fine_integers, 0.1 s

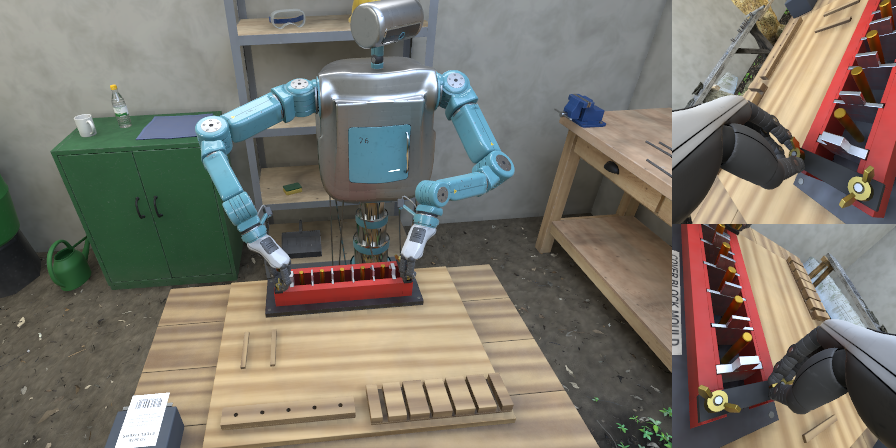R 518 -325 957, 0 -1 -100, 72 69 -1, 2, tips 13 36 123, 21 44 121, 5 62 126. L 524 22 958, 0 1 -100, -86 51 0, 2, tips 20 -36 123, 24 -61 126, 5 -43 120. Base. Camera 1386 -223 1716, -83 5 -56, 8 100 -3
51778,-32513,95711,-12335,-28892,90,193,1251,3584,12323,2148,4389,12116,508,6166,12551,52382,2174,95792,-15555,27243,61,177,1988,-3559,12329,2365,-6132,12592,512,-4340,11956,0,0,0

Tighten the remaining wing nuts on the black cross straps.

52050,-32296,95806,-14866,-27676,5,0,1901,6530,10946,1990,3860,11828,507,4534,11749,52425,2035,95794,-13119,28523,20,0,1834,-6487,10902,1958,-3672,11518,517,-4357,11934,-9,14,2
